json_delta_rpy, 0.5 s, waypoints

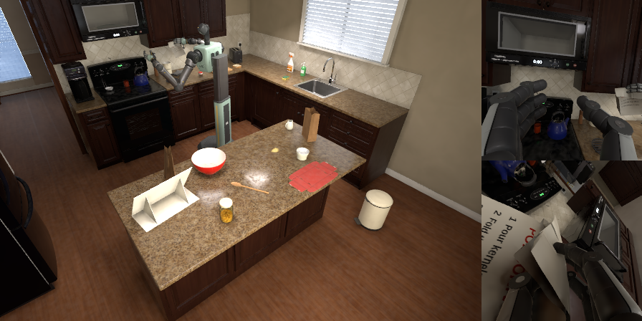R 722 -173 1440, 82 57 -1, -43 64 64, 0, tips 0 -6 142, 23 -4 145, 0 11 151, -23 -6 144. L 526 441 1469, 88 -40 26, -42 -91 1, 46, tips 0 33 145, 23 -31 147, 0 -31 147, -23 -31 147. Base. Camera -1996 2550 2303, 43 -68 -59, -85 -53 0

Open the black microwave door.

{"right": {"position": {"x": 0.2, "y": -0.1, "z": 0.0}, "thumb": {"thumb_x": 0.0, "thumb_y": 7.1, "thumb_z": -3.2}, "index": {"index_x": 0.0, "index_y": -2.3, "index_z": -1.2}, "middle": {"middle_x": 0.0, "middle_y": -18.1, "middle_z": -7.6}, "ring": {"ring_x": 0.0, "ring_y": -1.0, "ring_z": -0.6}}, "left": {"position": {"x": -0.1, "y": -0.2, "z": -0.2}, "thumb": {"thumb_x": 0.0, "thumb_y": -0.2, "thumb_z": 0.0}, "index": {"index_x": 0.0, "index_y": -0.1, "index_z": -0.1}, "middle": {"middle_x": 0.0, "middle_y": -0.8, "middle_z": -0.1}, "ring": {"ring_x": 0.0, "ring_y": -0.1, "ring_z": -0.1}}, "base": {"forward": 0.1, "left": 0.1, "turn_left": 0.0}}
